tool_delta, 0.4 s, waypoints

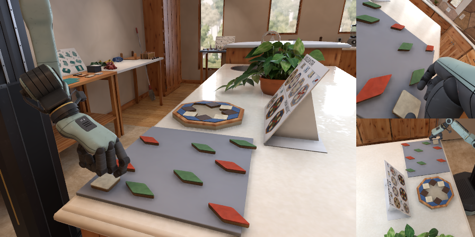R -195 339 506, 1 100 0, 92 0 -38, 34, tips 21 20 134, 21 93 136, 8 52 89, -14 48 79. Base. Camera 1297, -1 36 93, 100 3 0

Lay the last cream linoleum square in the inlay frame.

R503498526501499500497t500501498i500499498m500500500r500500500 B500500500
